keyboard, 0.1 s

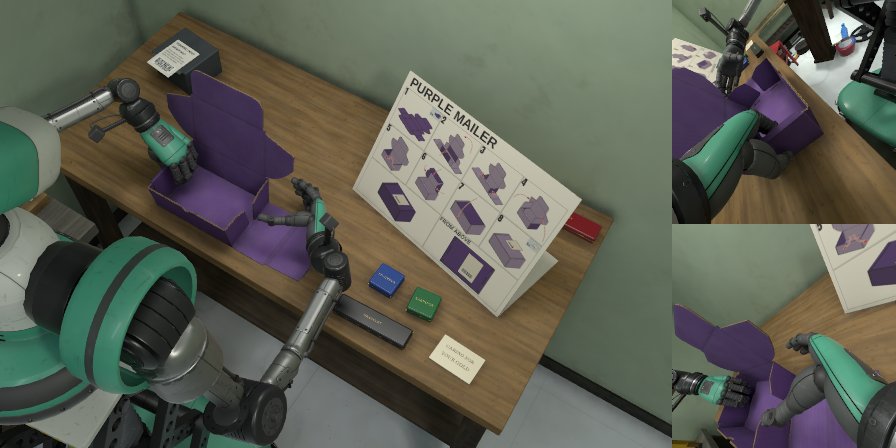R -119 1214 843, -87 12 47, 49 21 85, 96, tips 15 -12 121, 21 110 121, 4 115 119, -12 115 117, -28 112 97. L -358 1275 947, 0 100 1, -80 0 60, 3, tips 15 -40 122, 20 -58 124, 7 -57 123, -12 -57 121, -28 -59 109. Base. Camera 2103, 0 84 54, 100 0 0

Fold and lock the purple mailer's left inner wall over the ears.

R> a11 f2 w6 thumb 0 13 3 index 0 -7 2 middle 0 -3 0 L> x3
